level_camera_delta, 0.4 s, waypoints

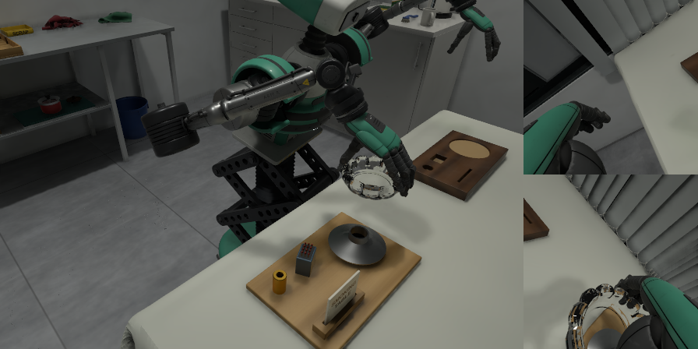R 222 415 602, 1 100 0, 89 -1 -46, 96, tips 15 -17 120, 21 114 119, 4 108 125, -13 110 120, -28 103 103. L 662 349 1192, -1 100 0, -79 -1 62, 96, tips 15 12 123, 21 -106 124, 4 -106 125, -13 -107 122, -28 -104 102. Base. Camera 1448, 0 57 82, 100 -1 0

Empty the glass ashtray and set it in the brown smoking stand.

R514500513500498501500t497516503i499486505m501492501r503488503l500501500 L500500500 B500500500
